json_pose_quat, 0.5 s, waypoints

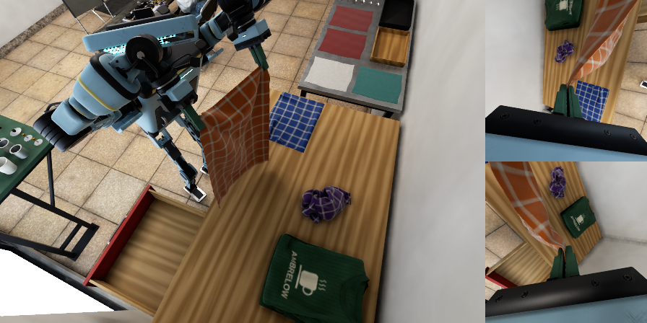R 517 -200 1348, 56 0 -83, 83 -6 55, 2. L 512 99 1338, 55 -4 -84, -84 -9 -54, 2. Base. Camera 885 -434 1852, -35 37 -86, 78 62 -5
{"right": {"position": [0.517, -0.200, 1.348], "rotation": [0.199, 0.698, 0.654, 0.212], "gripper": 0.002}, "left": {"position": [0.512, 0.099, 1.338], "rotation": [0.180, -0.703, 0.651, -0.222], "gripper": 0.002}, "base": [0.000, 0.000, 0.000]}

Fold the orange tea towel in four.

{"right": {"position": [0.515, -0.211, 1.343], "rotation": [0.208, 0.676, 0.678, 0.200], "gripper": 0.000}, "left": {"position": [0.513, 0.087, 1.348], "rotation": [0.204, -0.675, 0.677, -0.209], "gripper": 0.000}}
